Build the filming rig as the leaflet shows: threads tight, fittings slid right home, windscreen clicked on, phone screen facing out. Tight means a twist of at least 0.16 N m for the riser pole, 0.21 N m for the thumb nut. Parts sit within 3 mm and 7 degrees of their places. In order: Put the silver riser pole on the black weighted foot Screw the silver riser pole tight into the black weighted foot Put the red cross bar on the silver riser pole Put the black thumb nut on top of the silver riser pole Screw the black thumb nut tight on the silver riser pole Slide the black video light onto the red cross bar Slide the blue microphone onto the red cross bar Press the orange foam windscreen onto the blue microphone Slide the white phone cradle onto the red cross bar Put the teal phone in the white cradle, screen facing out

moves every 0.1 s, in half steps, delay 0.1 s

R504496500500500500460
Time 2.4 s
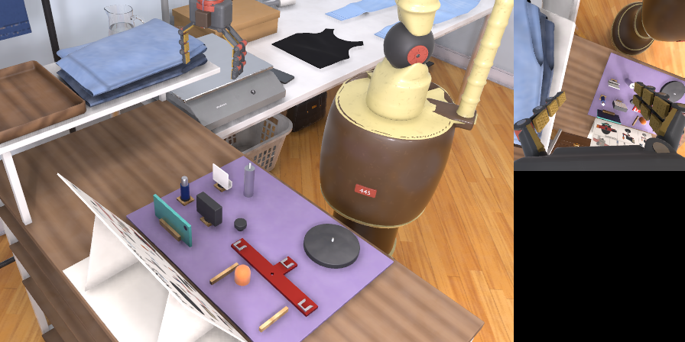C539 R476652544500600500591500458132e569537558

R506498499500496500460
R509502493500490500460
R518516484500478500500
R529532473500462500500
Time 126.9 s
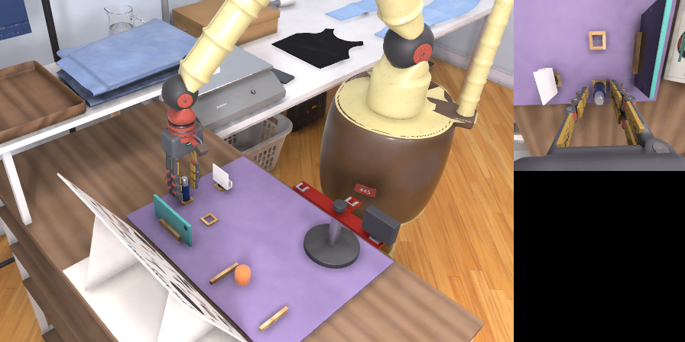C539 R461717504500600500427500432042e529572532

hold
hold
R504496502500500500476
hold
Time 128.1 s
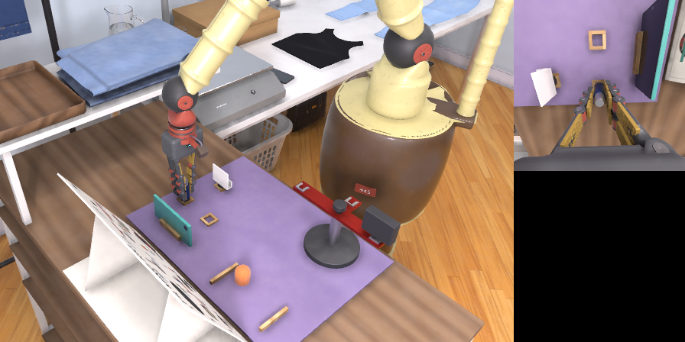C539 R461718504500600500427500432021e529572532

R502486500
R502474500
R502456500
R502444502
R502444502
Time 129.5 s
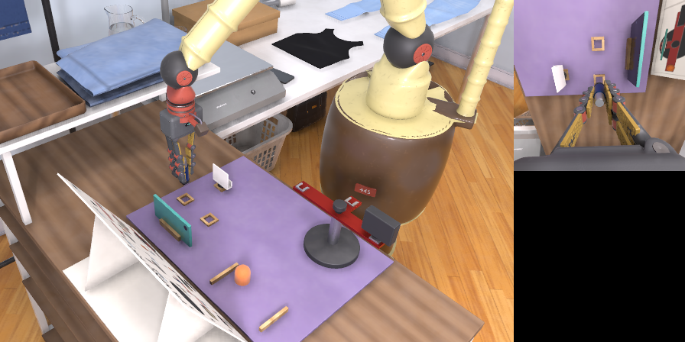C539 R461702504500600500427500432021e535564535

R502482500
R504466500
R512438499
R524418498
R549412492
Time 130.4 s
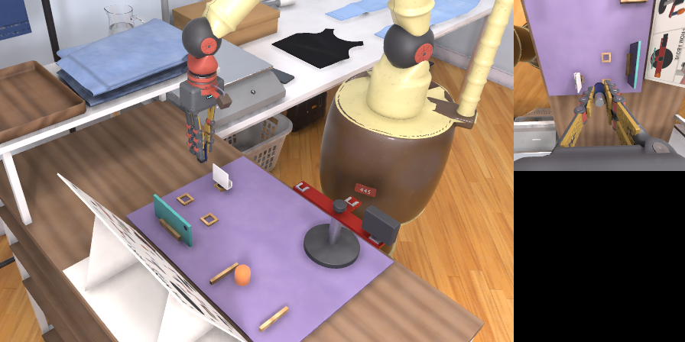C539 R476682501498600500427499432021e553549538

R614496480
R616500481
R614498480
R614498480
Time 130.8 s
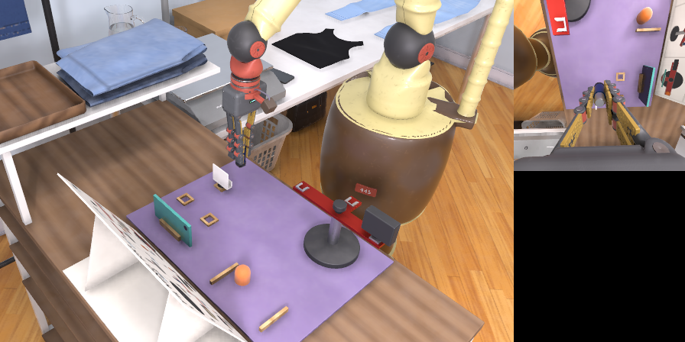C539 R503681496499600500427499432021e571542540

R614498480
R614498482
R606496482
R588498486
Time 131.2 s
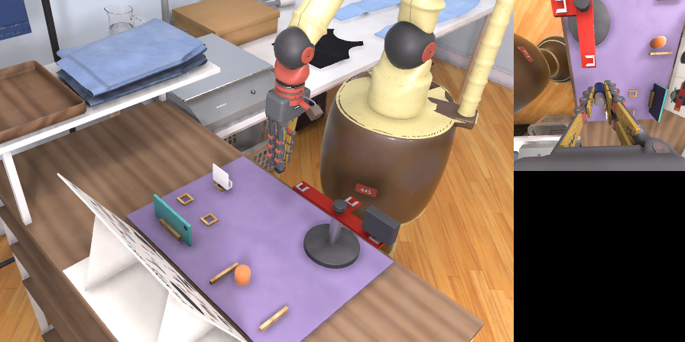C539 R523681492498600500427499432021e580539543

R565502490
R539510494
R518516498
R506514501
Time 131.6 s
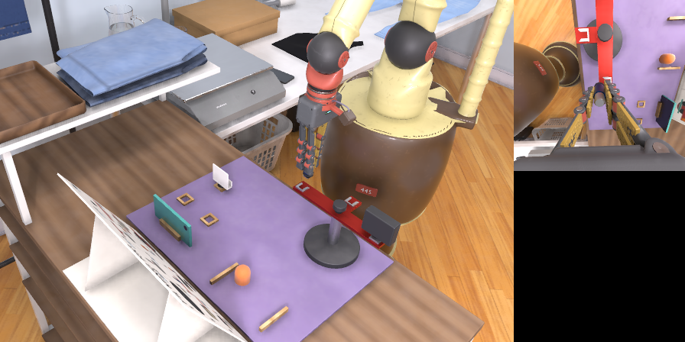C539 R538683489499600500427499432021e586538544

R502508502
hold
hold
hold
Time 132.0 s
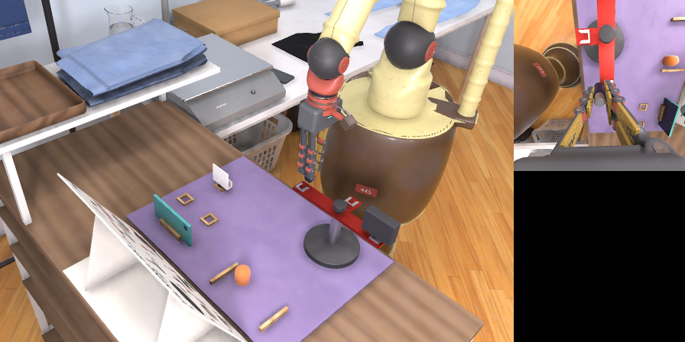C539 R539685489500600500427500432021e586539543

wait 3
R500498502
R498498502
hold
hold
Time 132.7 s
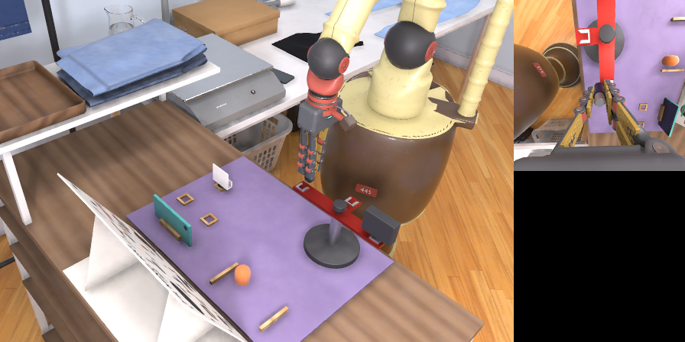C539 R539685489500600500427500432021e586539543

hold
R502504502500498500500
R502510502500496500500
R500512502
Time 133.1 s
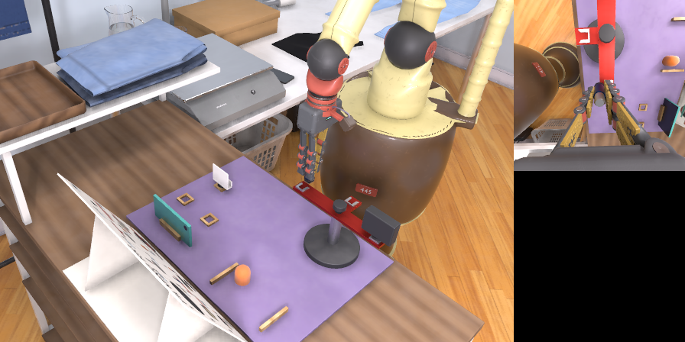C539 R539686489500600500428500431021e585539542

R498508500
R494502497
R493498493
R489498489
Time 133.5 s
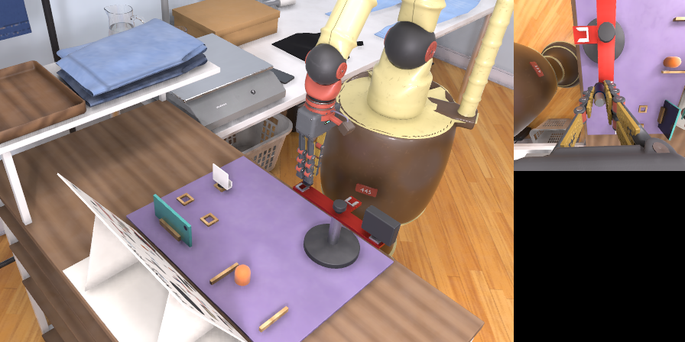C539 R537688488500600500428500431021e583540540

R487498489
R487498491
R491498493
R494498495
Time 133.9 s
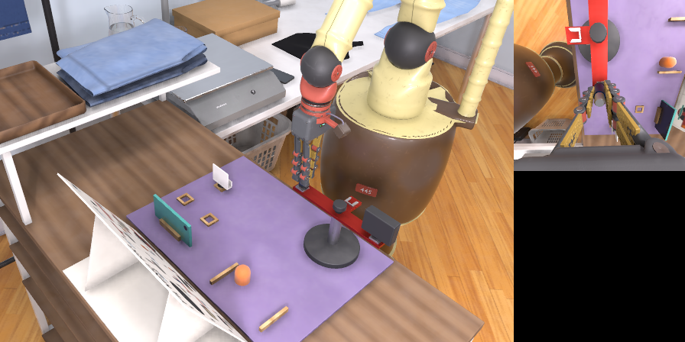C539 R535688486500600500428500431021e582541538

hold
R498498500
hold
hold
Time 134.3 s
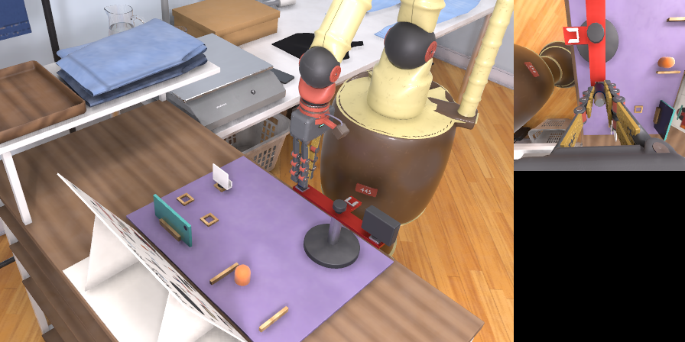C539 R534688485500600500428500431021e581541538

R500498502500498500519
hold
hold
hold
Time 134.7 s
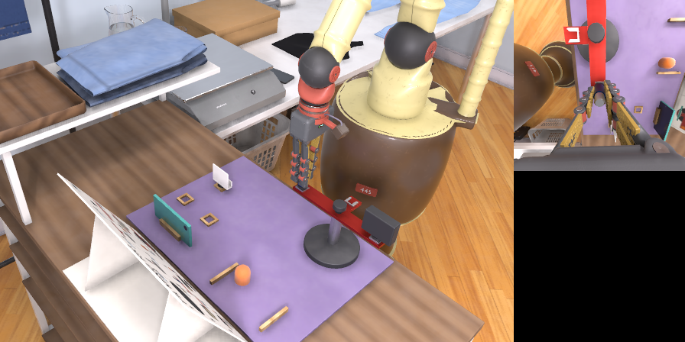C539 R534688485500600500429500430021e581541538

hold
hold
hold
hold
